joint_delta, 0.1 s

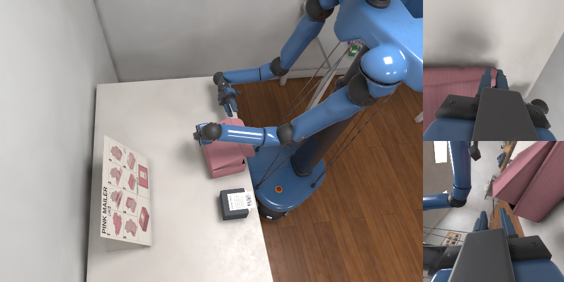R joints 14 6 67 84 -108 -51, 419 -83 904, -8 100 0, 54 5 -84, 30. L joints -11 24 74 25 -83 18, 610 18 886, 17 -45 -87, 7 -88 47, 14. Torso joints 724. Base. Camera 761 772 2180, -14 -48 -87, -98 19 5

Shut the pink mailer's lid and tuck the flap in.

R481494505506518491500 L485509441499557492500 B500500500
